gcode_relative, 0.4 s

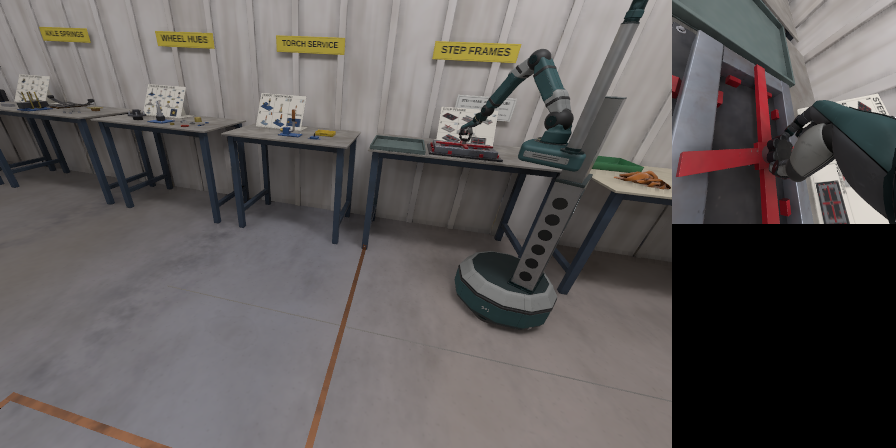R 577 -228 948, -3 -21 -98, 99 -15 1, 20, tips 10 23 124, 15 73 125, 6 44 64. Base. Camera -209 1831 1313, 61 -63 -48, -70 -71 5

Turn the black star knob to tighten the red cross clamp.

G91 G1 X-0.7 Y-0.4 Z0.0 A9.9 B-1.4 C-13.9 S3.9
M100 (thumb) 2.2 1.0 -0.1
M100 (index) 0.7 -1.3 0.0
M100 (base) -0.1 0.0 0.0
